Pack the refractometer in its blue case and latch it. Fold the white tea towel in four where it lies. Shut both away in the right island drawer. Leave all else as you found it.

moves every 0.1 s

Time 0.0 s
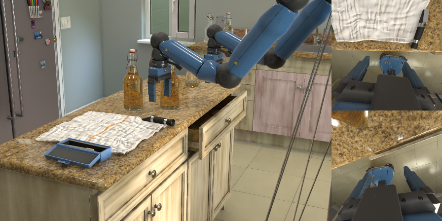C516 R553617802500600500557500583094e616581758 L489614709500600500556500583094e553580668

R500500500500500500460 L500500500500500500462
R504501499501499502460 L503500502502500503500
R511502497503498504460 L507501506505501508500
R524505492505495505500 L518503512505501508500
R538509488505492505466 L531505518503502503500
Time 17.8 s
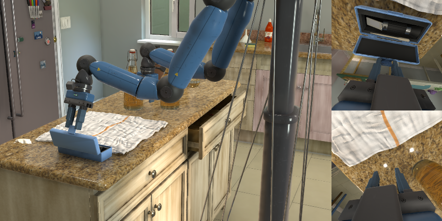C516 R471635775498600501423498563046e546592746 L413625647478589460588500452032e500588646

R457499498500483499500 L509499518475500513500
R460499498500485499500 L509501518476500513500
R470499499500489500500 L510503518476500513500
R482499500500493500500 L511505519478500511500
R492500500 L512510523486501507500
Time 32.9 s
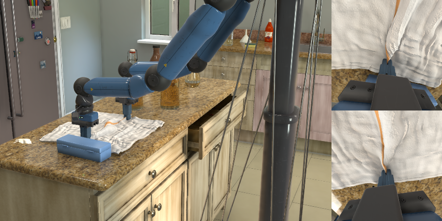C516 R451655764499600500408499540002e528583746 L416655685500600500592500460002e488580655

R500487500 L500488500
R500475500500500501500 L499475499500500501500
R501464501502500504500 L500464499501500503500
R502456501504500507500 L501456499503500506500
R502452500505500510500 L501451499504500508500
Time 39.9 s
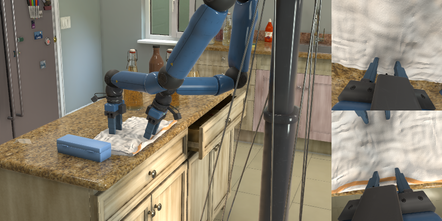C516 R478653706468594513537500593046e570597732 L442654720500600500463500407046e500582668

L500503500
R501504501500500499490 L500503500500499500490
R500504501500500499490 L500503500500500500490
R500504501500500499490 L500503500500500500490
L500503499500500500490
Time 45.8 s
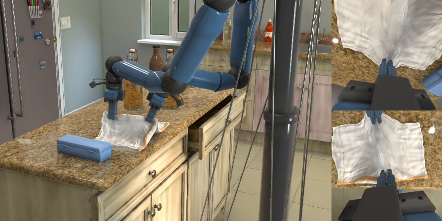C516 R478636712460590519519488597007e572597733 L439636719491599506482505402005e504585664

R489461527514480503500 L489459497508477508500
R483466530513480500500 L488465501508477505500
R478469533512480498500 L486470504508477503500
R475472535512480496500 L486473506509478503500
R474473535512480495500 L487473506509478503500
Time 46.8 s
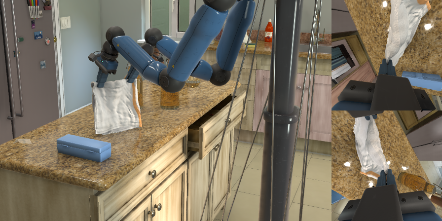C516 R454603749453585523447452569007e552594734 L425603723466592520559537428003e501584665

R483482528510481495500 L497482503509479501500
R491491522509483494500 L506491500508481500500
R500503514508484494500 L519504497507483499500
R508512508507485493500 L529512494507484498500
R514518504505486492500 L533518493506486497500
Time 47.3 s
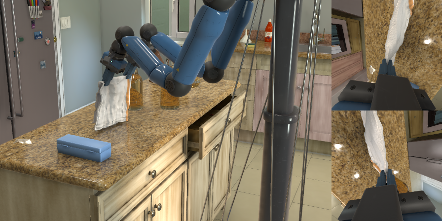C516 R452604758457588522423452541007e546592738 L434604722461590520579544458003e507587663

R517521501504488493500 L533522492505488496500
R522528497502493494500 L532528491502492496500
R527534492499497495500 L531534489500496496500
R531536489498499496500 L531537488499499496500
R533537488498500496500 L532537487498500496500
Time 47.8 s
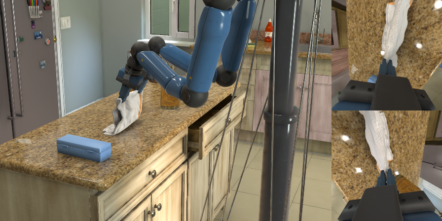C516 R464619755464591518415460533007e559596737 L449619717465592518586540467003e521594652

R533537487498500496500 L533537487498500496500
R532537488498501496500 L533538487498500496500
R532538488498501496500 L532537487498500496500
R532538488498500496500 L531537488498500496500
R531536488498500496500 L531537488498500496500
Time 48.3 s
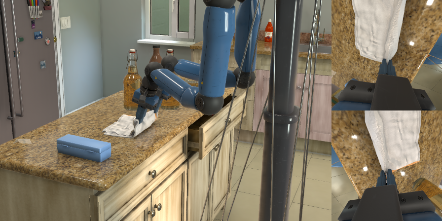C516 R484642747471595514412468535007e578597735 L469642709472595514588531465003e533597640

R529533489498500496495 L529534488498500496500
R522526492499500497500 L522525491499500497500
R514516495499500498523 L514516495500500498527
R506507498 L506508498
hold
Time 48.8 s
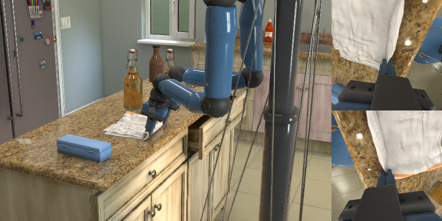C516 R492651744475596513411472535006e587597735 L477652706475596513589528465003e538597633

L500500500
R500500500
hold
R500498500 L500498500
R500492500 L500492500
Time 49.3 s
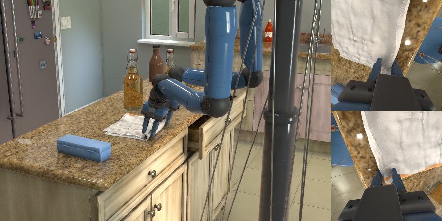C516 R492651744475596513411472536030e587597735 L477651706475596513589528465030e538597633

R500485500 L500484499
R502475504 L499475497
R503467508 L497468492
R505465512 L495464488
R506466514 L495466485
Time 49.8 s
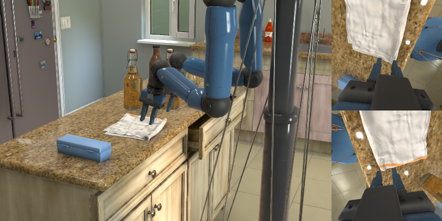C516 R494635748475596512411472535030e586597734 L476635702475596513589528465030e538597633

R505475512 L496475488
R502485507 L497485493
R500492503 L498493497
R500496502 L498497499
hold
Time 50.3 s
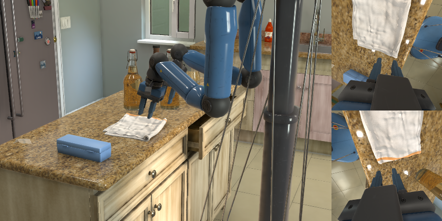C516 R495629751475596512411472536030e585597734 L474629699475596513589528465030e538597633

L500499500
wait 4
R499500500
L499500500
hold
hold
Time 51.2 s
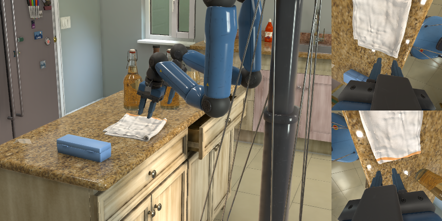C516 R495629751475596513411472536030e585597734 L474629699475596513589528465030e538597634

hold
R501500501499502501516 L497500496500497499540
R502501502498506502500 L492501491500492498540
R504501505497512505500 L484502483500486497540
R506501507495517508500 L477502475501480496540
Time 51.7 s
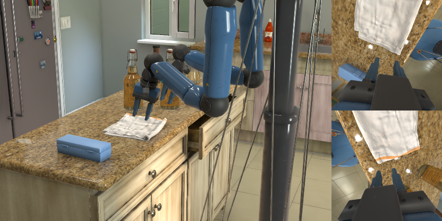C516 R496629752471595512418469548037e587597733 L469630694477597509595524479049e537597635

R507502508494522510500 L472502470502474495540
R508502509493526512500 L469502467502470494538
R509502510492528513500 L468502465501468494500
R509502511491529513500 L468502465501467494500
R508502511491530513500 L468503465501467493500
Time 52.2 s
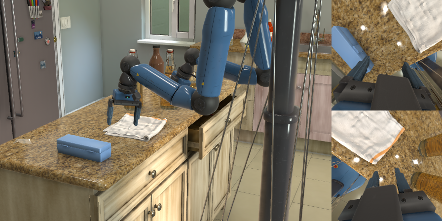C516 R500631758457589517461465585046e600594729 L452631675486599502592513537094e529597639

R508502511492530513500 L467503465501468493500
R509502512492530513500 L467502466501468494500
R509502512492530514500 L468502466501469494500
R509502511492530514500 L472502470501473495500
R510502511491530513500 L476502474501477496500
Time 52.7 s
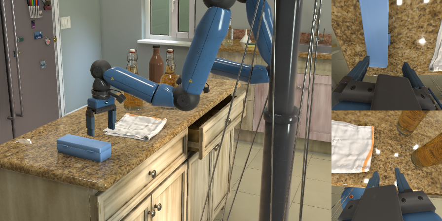C516 R505632764449581530516475595046e611590725 L436633659497600500562502578094e513594640

R511501512491529513500 L483501482501484497500
R511502512492527512500 L490500490500491498500
R509502511493524511500 L496500496500496500500
R508502509494521509500 L498499498500498500500
R506501506496514506500
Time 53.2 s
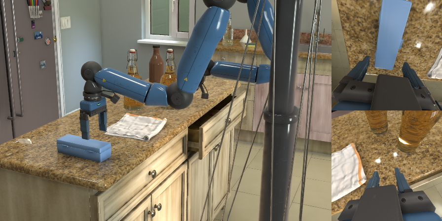C516 R510633770450575544564498577046e617587724 L430633653500600500547499588094e507592639

R504500504498508504500
R502500502499504502500
hold
hold
L496503503
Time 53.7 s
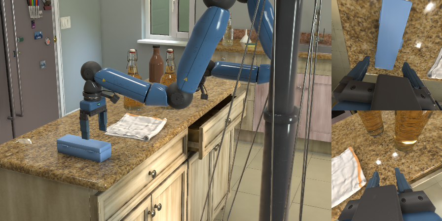C516 R511633770451574545568500573046e618587724 L430633653500600500548500588094e507592639

L490506506
L483509510
L477513513
L480517512
L486520508
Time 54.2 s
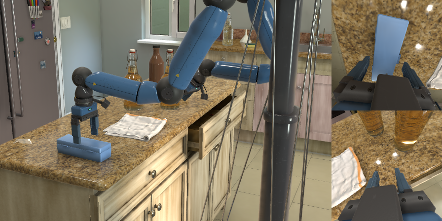C516 R511633770451574545568500573046e617587724 L421639659501600500548499588094e499588642

L493522504500500501500
L498521501
L501518500
L501514500
L500507500
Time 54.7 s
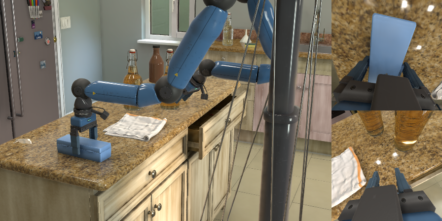C516 R511633770451574545568500573046e617587724 L420651660500600500548500588094e498587643

L500502500
hold
L500499500500500500460
L500499500500500500460
L500500500500500500460
hold
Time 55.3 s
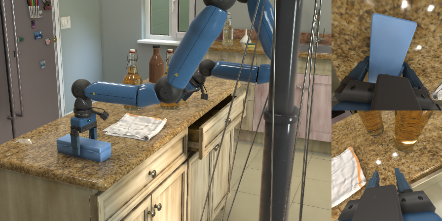C516 R511633770451574545568500573046e617587724 L420651660500600500548500588084e498587643

L500499500500500500460
L500499500500500500490
L500496500500500500490
L500489500500500500490
L501479500
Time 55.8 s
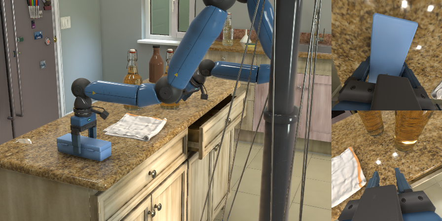C516 R511633770451574545568500573046e617587724 L419649660500600500548500588082e498588643

L502470501
L508469506
L519477514500499500500
L530488523500498500500
L539495530500497500500
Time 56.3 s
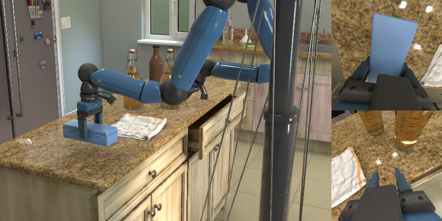C516 R511633770451574545568500573046e617587724 L427636666500600500546500589082e504590644

L543498533500497499500
L544500533500496499500
L544500533500496500500
L543500533500497500500
L543499533501497499500
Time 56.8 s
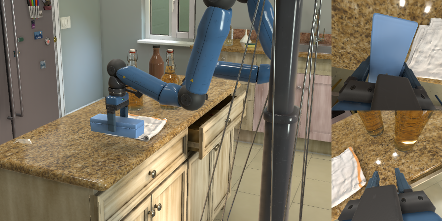C516 R511633770451574545568500573046e617587724 L451636683499600500540501592082e519595645

L544499533501497499500
L544500534500497500500
L543500534500496500500
L542499533
L541499531501497499500
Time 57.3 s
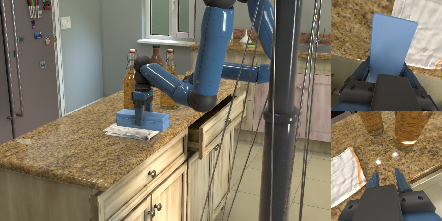C516 R511633770451574545568500573046e617587724 L475636701499600500535501594082e528596644

L533500525501497499500
L521500517
L511499510500499500500
L505499505
hold
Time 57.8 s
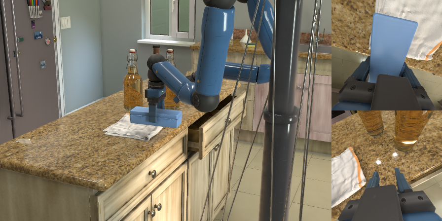C516 R511633770451574545568500573046e617587724 L486636709500600500531500595082e530596645

hold
hold
B499499499
B496495498
B491490497
B487485495
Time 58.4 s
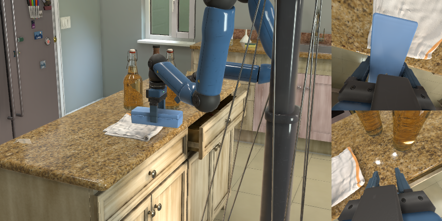C516 R513633772451574546568500573046e620587725 L488637711500600500532500595082e532596647

R503500502500500500500 B483481492
B479477491
B475473490
R502499500 B473470488
B471468487
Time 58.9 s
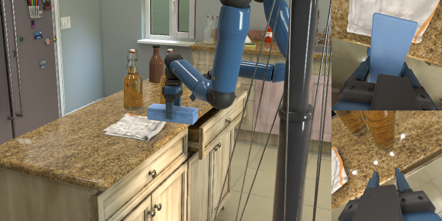C516 R533633782453574547571500570046e638587732 L506636722500600500535500594082e547596656

B469467487
B468466487
B468466486
B469466486
B470467487
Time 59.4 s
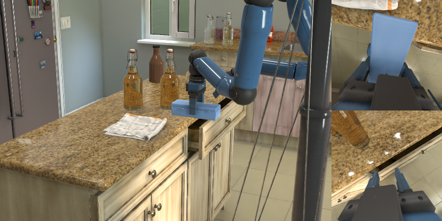C516 R562633796455574550575500567046e663587740 L532636737500600500540500592082e569596669

B472469488
B474471489
B477475490
B480478491
B485483493
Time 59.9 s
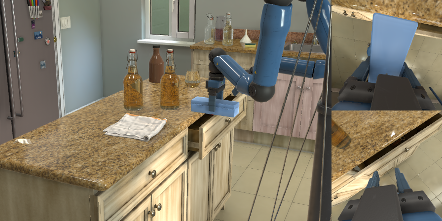C516 R585633805457574552577500564046e684587745 L552636748500600500544500590082e587596679

B489487495
B493492497
L498500500500500499500
hold
hold
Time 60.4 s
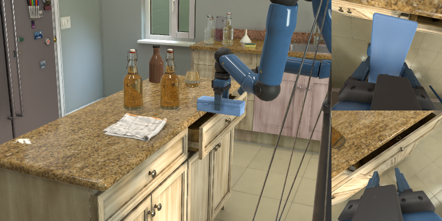C516 R591633808458574552578500563046e689587747 L558636751500600500545500589082e591596681

L499499499
hold
hold
hold
R500504500e500504500 L500503500e500504500
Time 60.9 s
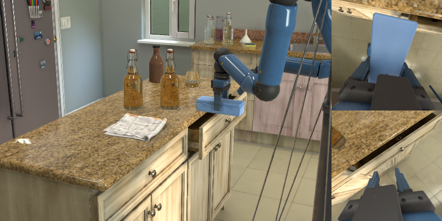C516 R591633808458574552578500563046e689587747 L557636751500600500545500589082e591596681

R499510500e500511500 L499510500e500511500
R499517500e500518500 L499517499e500518500
R500522500e500521500 L500521500e500521500
R501527500e500521500 L501526500e500521499
R501524500e500520500 L501523500e500520499
